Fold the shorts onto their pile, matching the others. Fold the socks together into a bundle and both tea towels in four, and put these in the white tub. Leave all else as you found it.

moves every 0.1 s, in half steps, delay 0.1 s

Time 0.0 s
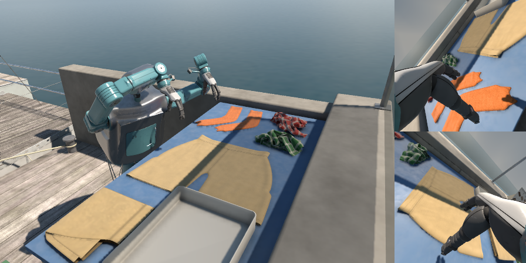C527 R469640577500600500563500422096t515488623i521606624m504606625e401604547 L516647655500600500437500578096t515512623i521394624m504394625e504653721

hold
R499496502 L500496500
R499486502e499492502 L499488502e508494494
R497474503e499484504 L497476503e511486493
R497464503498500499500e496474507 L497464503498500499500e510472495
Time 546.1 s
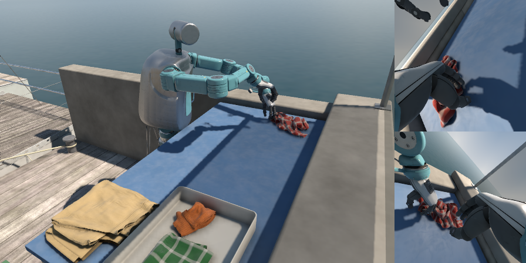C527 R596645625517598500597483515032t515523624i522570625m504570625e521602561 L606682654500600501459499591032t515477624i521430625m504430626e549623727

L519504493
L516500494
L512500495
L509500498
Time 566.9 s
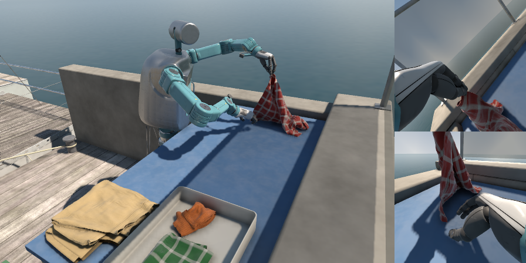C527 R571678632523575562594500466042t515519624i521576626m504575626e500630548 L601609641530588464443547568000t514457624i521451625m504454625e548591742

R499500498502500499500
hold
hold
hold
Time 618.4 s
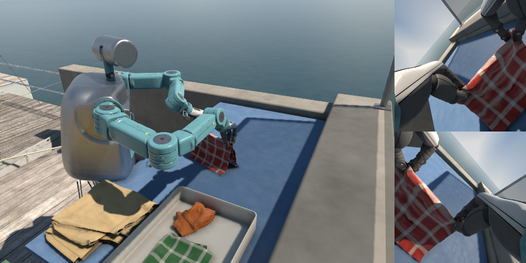C527 R532652525513599511562484576000t515533625i521548625m505549626e470613441 L503652557512599511417516447000t515466625i521452625m505453626e465605610

R504458501504502495500 L505460506504502495500e498464501
R506456502504502495500 L507460506506502495500e496460501
R506460502506502495500 L508460507506504495500e494454498
R506462502506502493500 L508460507504504495500e494458500
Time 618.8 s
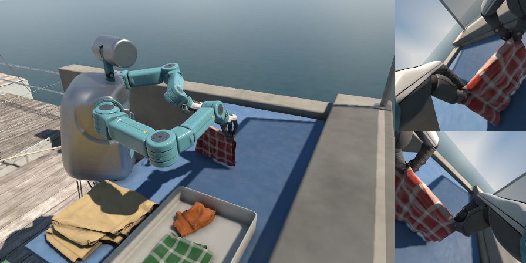C527 R533644526516598514563479575000t515533625i521548625m505549626e470610441 L505644558516598514417521449000t515466625i522452625m505453626e464596610

R507464504504502493500 L508464509504502493500
R507466506504502495500t505539481 L509468511504502493500
R508468507504504495500 L511468512506504495500
R510468509504506493500 L512470514506506495500
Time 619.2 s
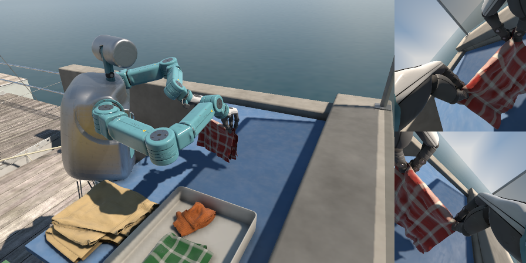C527 R534636527520596517563474573000t515533625i521548625m505549626e470609441 L507636560521596517417526452000t515466625i522452625m505453626e463591612

R511468512504508493500 L516470517504508493500
R513468512504508493500 L517470520504508493500e490468518
R513470512504506493500 L521470521504506493500e487458517
R514470515504506493500e509486511 L522470523504506495500e487466521
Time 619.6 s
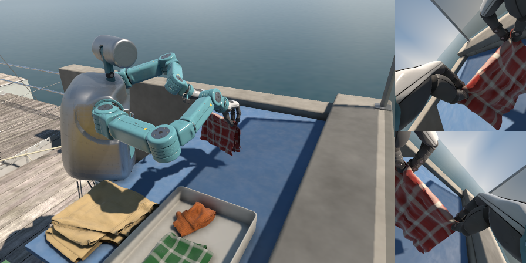C527 R537630529525595519566469569000t515533625i521548625m505549626e472608443 L510630564525595519416531456000t515466625i522452625m505453626e461587614

R516472517504508493500 L524472526504508495500
R517472520504508493500 L525474528504508493500
R517476520504506493500 L527476527504508493500
R518478518504506493500 L527476527504506493500
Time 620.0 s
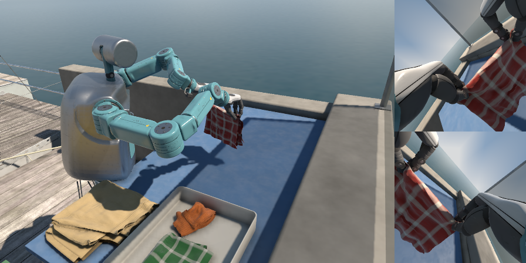C527 R540624533531593520567464564000t515533625i521548625m505549626e474605446 L515625569531593520415536462000t515466625i522452625m505453626e459582619

R517480520504506493500 L527480529504506493500
R517482520504508495500 L527484529504508493500
R515486519504508495500 L527486529504508495500
R515488519504506493500 L527488527504508495500
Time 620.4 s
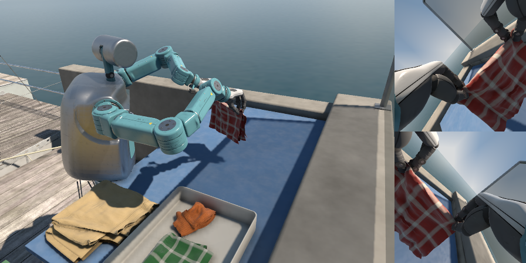C527 R544620538536591521569459560000t515534625i521548625m505550626e477605450 L521620575536591521415541467000t515466625i522452625m505453626e458581624

R515492519504506495500 L527490527504508495500
R517492520503508497500 L525492526502508494500
R516494522501508496500 L527494529501508496500
R516494522501508496500 L527494529501508496500
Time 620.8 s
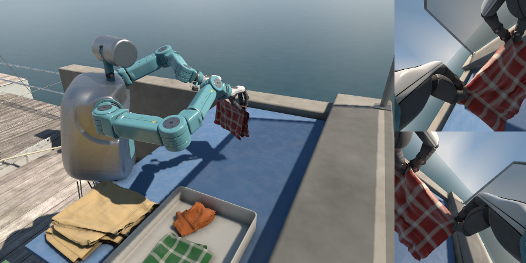C527 R547618543540589521571455555000t515534625i521548625m505550626e480604455 L527618581540589521415545473000t515466625i522452625m505453626e456581631

R516494522501508496500 L529494529501508496500
R516494522501508496500 L529496529501508496500
R518494522501508496500 L529496529501508496500
R518494522501508496500 L528496531501508496500
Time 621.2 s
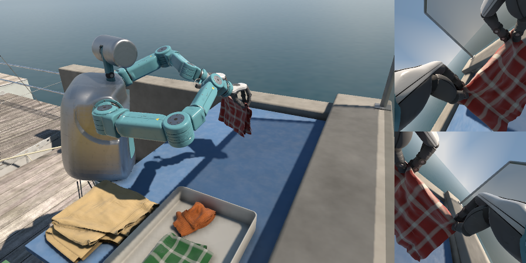C527 R551617547543588520573453551000t515534625i521548625m505550626e482604460 L532617586543588520414547478000t515466625i522452625m505453626e455582635

R518496522501506496500 L531496530501508496500
R518496524501506496500 L531496530501508498500
R518496524501508496500e510492530 L530496532501508498500
R518496524501508496500 L530496532501508496500
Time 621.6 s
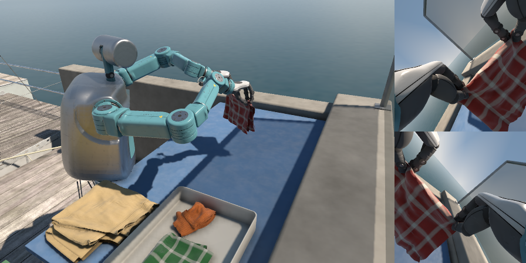C527 R555616552546587518574451546000t514534625i521548625m505550626e485604468 L539616593546587517414548484000t515466625i522452625m505453626e453584641

R517496526501508496500 L530498532501508496500
R518500524501508498500 L530500532501508496500
R518500522501508498500 L531500530501506496500
R515498521501506496500 L525500526501506496500
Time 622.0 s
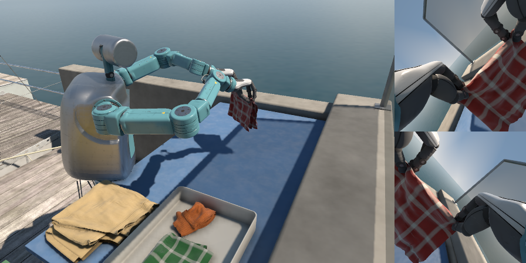C527 R559615558549586516576449541000t514534625i521548625m505550626e487603475 L546615599549586516414551489000t515466625i522452625m505453626e452586644

R511498518501504496500 L520500523
R511500514501504498500 L517500520501504498500
R510500509 L514500515501504498500
R506500508501502498500 L510500509
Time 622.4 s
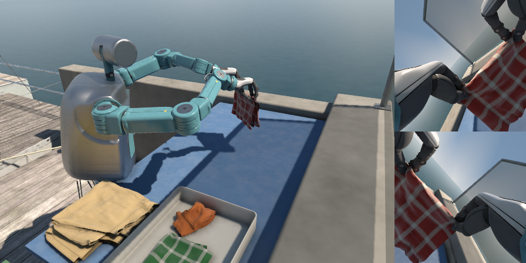C527 R561615561550585515576448539000t514534625i521548625m505550626e488603478 L549615602550585515415552491000t515466625i522452625m505453626e452588645

hold
hold
hold
L499500502
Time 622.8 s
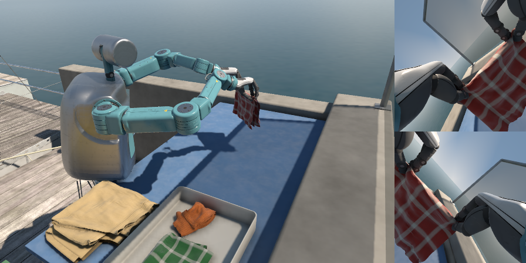C527 R562615561551585515576447538000t514534625i521548625m505550627e488603480 L550615603551585514415552492000t515466625i522452625m505453626e452588646

hold
hold
hold
hold
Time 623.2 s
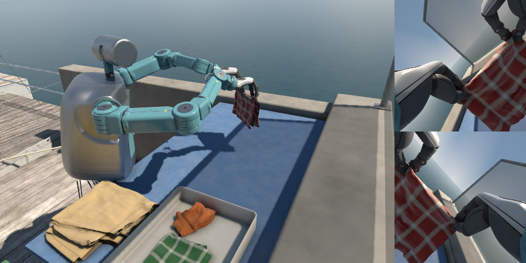C527 R562615561551585515576447538000t514534625i521548625m505550627e488603480 L550615603551585514415552492000t515466625i522452625m505453626e452588646

hold
hold
hold
hold
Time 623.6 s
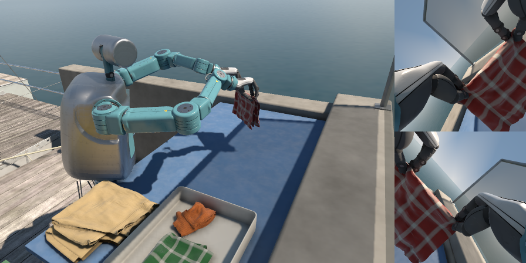C527 R562615561551585515576447538000t514534625i521548625m505550627e488603480 L550615603551585514415552492000t515466625i522452625m505453626e452588646

hold
hold
hold
hold
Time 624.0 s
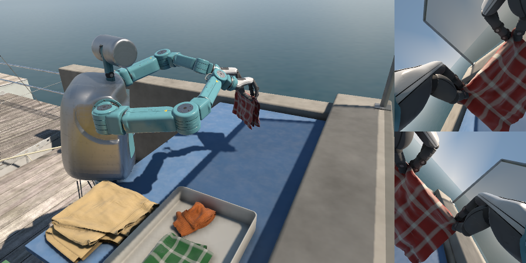C527 R562615561551585515576447538000t514534625i521548625m505550627e488603480 L550615603551585514415552492000t515466625i522452625m505453626e452588646

hold
hold
hold
hold
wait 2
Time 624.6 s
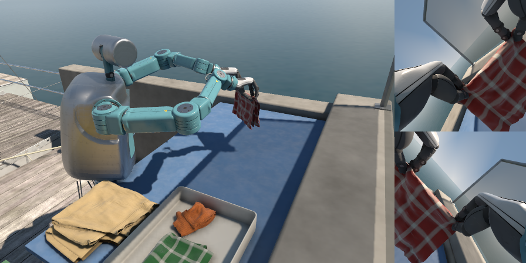C527 R562615561551585515576447538000t514534625i521548625m505550627e488603480 L550615603551585514415552492000t515466625i522452625m505453626e452588646

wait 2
B500500499
B499499497
B499497495
B498495492
B498494490
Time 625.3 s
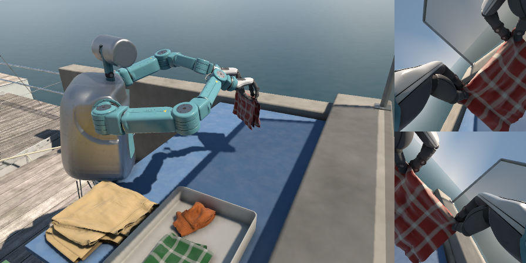C527 R562615559551585514577447537000t514534625i521548625m505550626e487603477 L550615601551585514415552493000t515466625i522452625m505453626e453588644

R501500498 B497493488
B497492487
B497492485
B497491484
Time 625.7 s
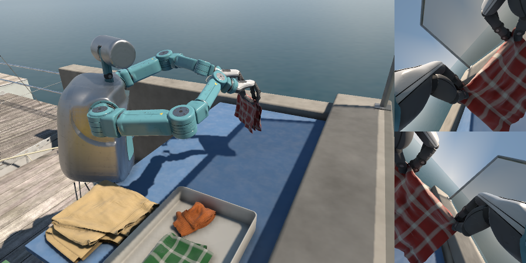C527 R562615550552585512578447535000t514534625i521548625m505550626e485603471 L552615592551585512415552495000t515466625i522452625m505453626e456588639

B496491484
B496491484
B496491484
B497491484
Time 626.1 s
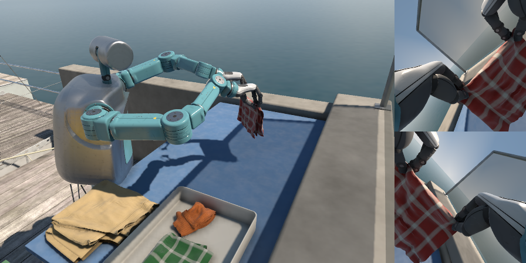C527 R561615535552585510579447530000t514534625i521548625m505550626e479603460 L553615577552585509415552500000t515466625i522452625m505453626e460588629

B497492486
B497493487
B497493489
B498495491
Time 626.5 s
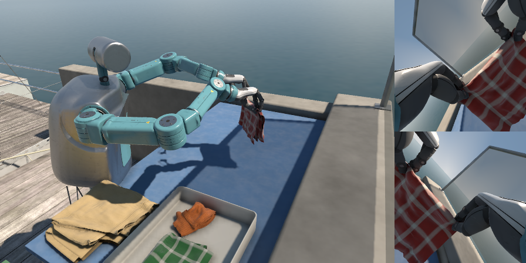C527 R560615524553585508581447527000t514534625i521548625m505550626e475603454 L554615567552585507415552504000t515466625i522452625m505453626e462588623

B499496493
B499498496
hold
B500500499
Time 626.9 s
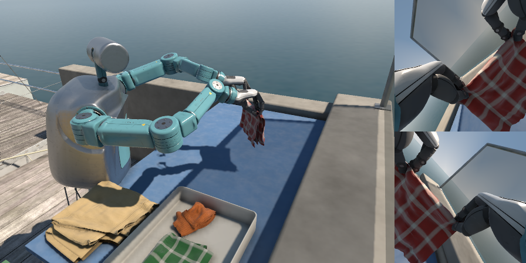C527 R559615518553585506581447525000t514534625i521548625m505550626e473603450 L554615562552585506415552505000t515466625i522452625m505453626e464588620

hold
B500499499
B499498498
B499498497
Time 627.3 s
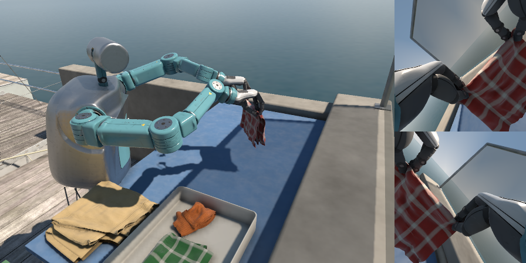C527 R559615518553585506581447525000t514534625i521548625m505550626e473603449 L554615561552585506415552506000t515466625i522452625m505453626e464588619

B499498497
B500498496
B499498496
B499497495
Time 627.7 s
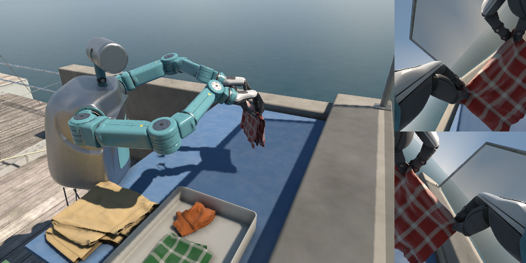C527 R558615515553585506581447524000t514534625i521548625m505550626e472603448 L554615559552585505415552506000t515466625i522452625m505453626e464588617

B499497495
B499497494
B499496494
B498496494
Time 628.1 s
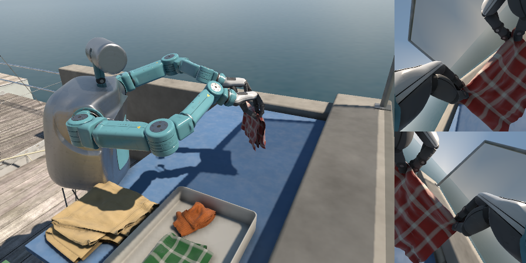C527 R558615511553585505582447523000t514534625i521548625m505550626e470603445 L554615554552585505415552508000t515465625i522452625m505453626e465588615

B498496493
B498496493
B499496493
B499496492
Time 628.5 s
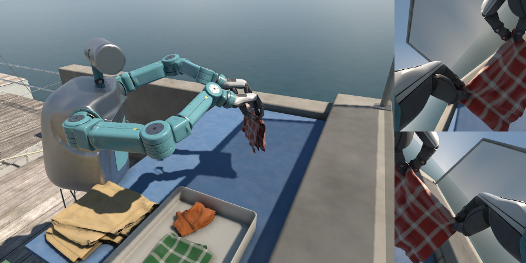C527 R556615505553585504582447521000t514534625i521548625m505550626e467603440 L553615548553585503415552510000t515465625i522452625m505453626e467588610

B498495491
B498495492
B498495492
B498495491
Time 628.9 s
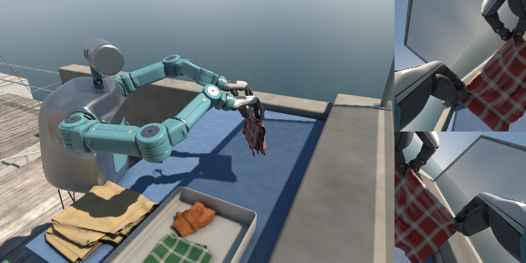C527 R555615499553585502583447519000t514534625i521548625m505550626e465603437 L553615542553585502415552512000t515465625i522452625m505453626e468588607

B498495491
B498495491
B498495491
B498495492
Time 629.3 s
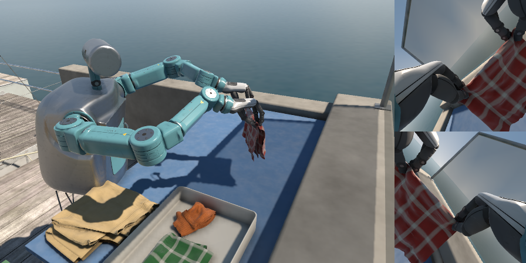C527 R553615492553585501583447517000t514534625i521548625m505550626e461603432 L553615535553585501416552514000t515465625i522452625m505453626e469588602

B498495492
B498495491
B498495491
B498496492
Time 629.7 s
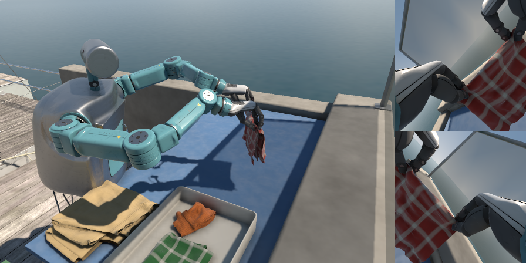C527 R551615484553585499584447514000t514534625i521548625m505550626e457603426 L552615527553585499416552517000t515465625i522452625m505453626e470588596

B498496493
B499496493
B499495492
B498496492
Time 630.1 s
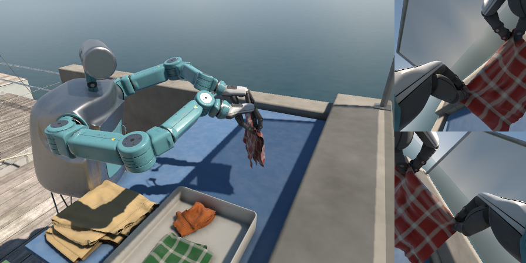C527 R549615478553585498584447513000t514534625i521548625m505550626e454603423 L551615522553585498417552518000t515465625i522452625m505453626e471588592

B498496493
B499496494
B499497495
B499497495
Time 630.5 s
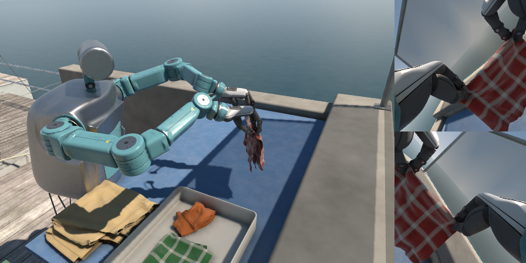C527 R547615473553585497584447511000t514534625i521548625m505550626e451603420 L550615516553585497417552520000t515465625i522452625m505453626e472588588

B499497495
B499497495
B499498496
B499498497
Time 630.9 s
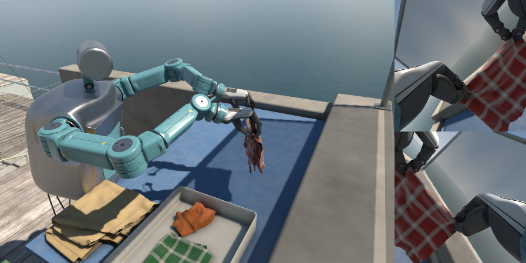C527 R546615469553585496584447509000t514534625i521548625m505550626e449603417 L549615512553585496417552521000t515465625i522452625m505453626e472588586

B499499498
B500499498
hold
B500499499
